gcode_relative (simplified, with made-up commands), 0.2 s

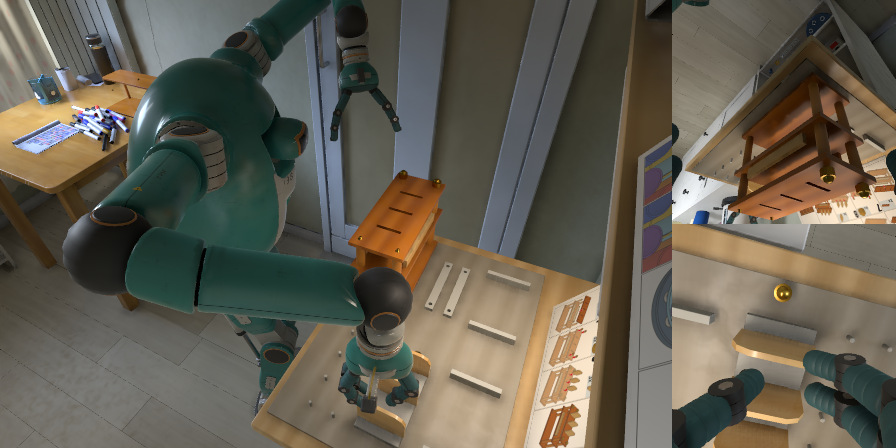R 342 -543 120, 0 1 -100, -99 15 0, 25, tips 0 -21 146, 12 20 147, -12 20 147. L 328 34 250, 12 -48 -87, 98 20 3, 126, tips 0 75 145, 12 -74 147, -12 -74 147. Base. Camera 323 -867 753, -6 75 -66, 100 4 -5

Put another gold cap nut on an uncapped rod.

T1 G91 G1 X-4.5 Y-30.4 Z-37.6 A-0.1 B0.4 C6.5 S24.2
